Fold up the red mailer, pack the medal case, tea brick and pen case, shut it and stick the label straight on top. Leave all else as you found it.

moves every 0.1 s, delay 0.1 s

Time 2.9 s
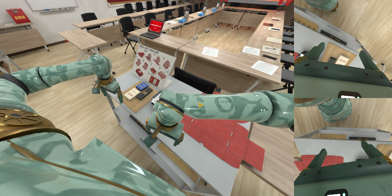C549 R520606290500600499411501546110e590541277 L455610348500600500411500546110e392553311 E528549

hold
B499502497
B495506491
B490511482
B486517472
L499499499 B482523464
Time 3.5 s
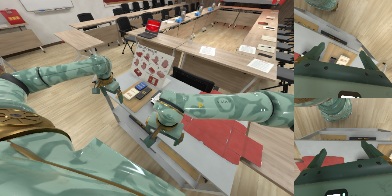C549 R519606290500600499411500546110e590541277 L455610348500600500411500546110e392553312 E528549

B479528457
B476531452
R499499499 B474533449
B473534447
B474534447
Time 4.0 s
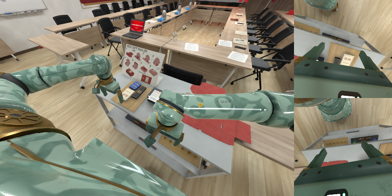C549 R520606290500600499411501546110e590541277 L455610348500600500411500546110e392553312 E528549

B475533449
B477531453
B479527458
B482522465
B487517474
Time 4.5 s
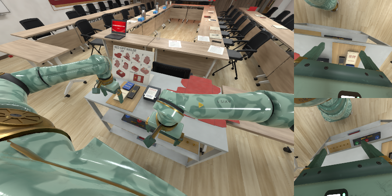C549 R520606290500600499411501546110e591541278 L455610348500600500411500546110e393553311 E528549

B492511484
B496505493
hold
hold
hold
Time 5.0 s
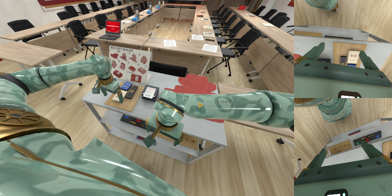C549 R519606290500600499411501546110e590541277 L455610348500600500411500546110e392553312 E528549

hold
E498500
E481500
E452499
E418499
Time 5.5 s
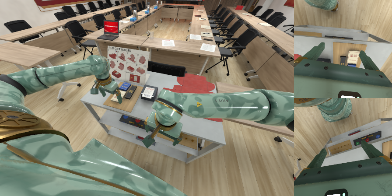C549 R518606291500600499410501543110e588541280 L451610347500600500410500543110e389553308 E526549

E394498
E388498
E403498
E436499
hold
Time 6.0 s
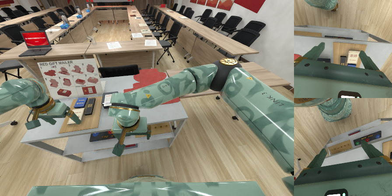C548 R488606290501600500400501494110e555541315 L403610306500600500400500494110e368553243 E497548

hold
hold
hold
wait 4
R501500499498500500500
R502501498496501500500e504498501
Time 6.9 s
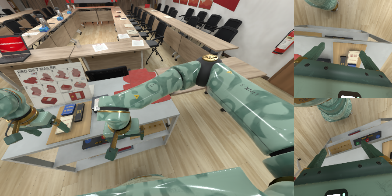C548 R484606289501600499401500486110e549541318 L397610299500600500401500487110e368553232 E492548

R502501497495502500500e504498501
R502501496493503500500e505499501
R502501495491503500500e509499502
R502500494489504501500e511498502
R502499493487506502500e513497502
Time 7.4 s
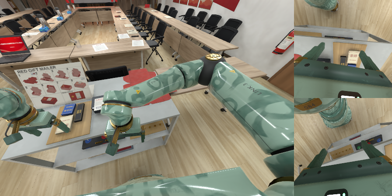C548 R485606286500599485400498492110e552540319 L397610299500600500401500487110e368553232 E492548

R500498493485508502500e513498502
R498496494483509503500e515498502
R495492495481511505500e515498501
R492489497481514507500e518497501
R488486501480517508500e519498501
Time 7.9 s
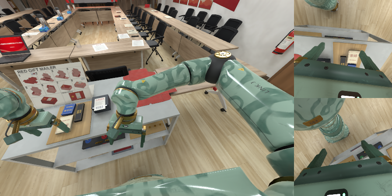C548 R483604284487589457401492512110e560539320 L397610299500600500401500487110e368553232 E492548

R485483507480520509500e520498501
R481479515480523510500e521497500
R479476523480526512500e522497499
R477474534481530513500e524497498
R479473546482533513500e524498498
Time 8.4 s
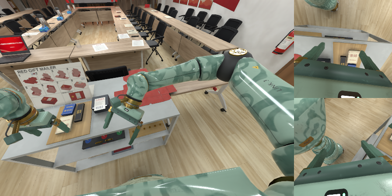C548 R473593293449565443419486557110e570538320 L397610299500600500401500487110e368553233 E492548

R482472559482536513500e525497497
R488473572483539512500e526497496
R496475585485542511500e526497495
R506477595486545511500e524499495
R514475605486549511500e521500495
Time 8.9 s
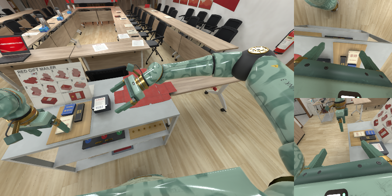C548 R468580333410538481479498598110e582535318 L397610299500600500401500487110e368553232 E492548

R520470613484552513500e515502496
R526465618481555516500
R534465615478555518500
R545471605475554519500e496511501
R556482590472552520500e495512501
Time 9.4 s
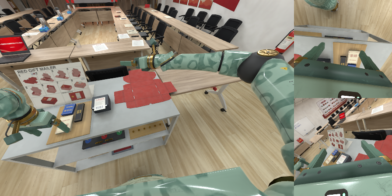C548 R484564391421522557561537570110e585538317 L397610299500600500401500487110e368553232 E492548

R564497573469549520500e494514501
R568510556468546519500e494514501
R567523538467543518500e493513501
R562530522466539516500e492512501
R555531508467534514500e493507501
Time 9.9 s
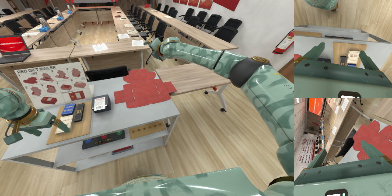C548 R517571417471548582564574479110e582543317 L397610299500600500401500487110e368553232 E492548

R548531496469528510500e494505501
R542526488472523507500
R535520483474518504500
R529513480476514502500
R523508479479510501500
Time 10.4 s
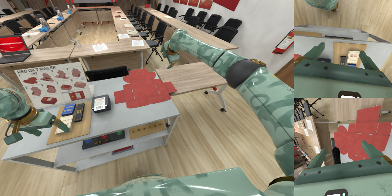C548 R538583411492582557536556425110e581543318 L397610299500600500401500487110e368553232 E492548

R518506479481507501500
R515503480483505501500e495498501
R512501481485504501500
R509500483487502501500
R507499486490501501500
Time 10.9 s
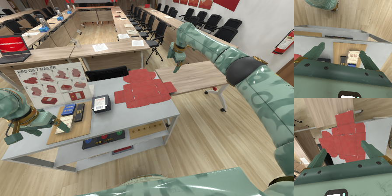C548 R546585401494595532528532410110e580542318 L397610299500600500401500487110e368553232 E492548

R505499489492501501500
R504499492494501500500
R502499495496500500500
R501499497
hold
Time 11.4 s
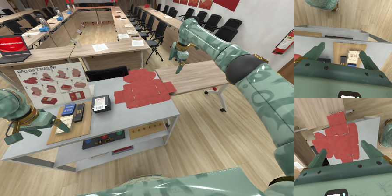C548 R548585397493597523527524407110e579541318 L397610299500600500401500487110e368553232 E492548

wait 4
R500499499
hold
hold
R500500499500500500460 L503499503500502500486
R501500499500500500460 L516494519501510501500
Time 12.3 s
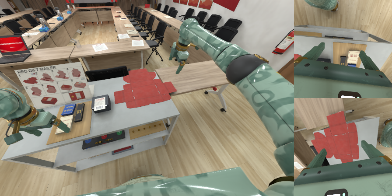C548 R548585397493597523527524407098e579541318 L398610299500600500401500488105e368553233 E492548

R501500500500500500460 L531488537502519503478
R501500501500500500460 L540485547503524504500
R500500501500500501460 L541484550503525504486
R500499499500500500471 L540484549503524504500
R500499498500500500500 L541484548503524504486
